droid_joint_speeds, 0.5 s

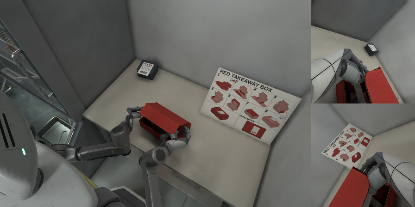R joints -1 14 -39 111 -44 -64 152, 576 -143 931, 84 44 -33, 37 -90 -25, 41, tips 14 22 134, 25 79 135, 6 80 135, -11 83 131. L joints 6 12 -49 106 -48 -74 160, 575 76 931, 85 -42 -33, -35 -90 25, 0, tips 17 -40 135, 26 -54 136, 6 -58 135, -12 -56 131. Torso joints 810. Base. Camera 120 -300 1827, 48 32 -82, 53 -85 -2

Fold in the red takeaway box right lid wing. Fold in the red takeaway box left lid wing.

[-0.01, 0.01, 0.01, 0.01, 0.00, 0.01, 0.00, 0.62, 0.000, 0.000, 0.000, 0.000, 0.000, 0.000, 0.002, -0.001, 0.000, 0.001, -0.002, 0.000, 0.00, 0.00, 0.00, 0.00, 0.00, 0.00, 0.00, 1.00, 0.000, 0.000, 0.000, 0.000, 0.000, 0.000, 0.000, 0.000, 0.000, 0.000, 0.000, 0.000, 0.000, 0.000, 0.000, 0.000]
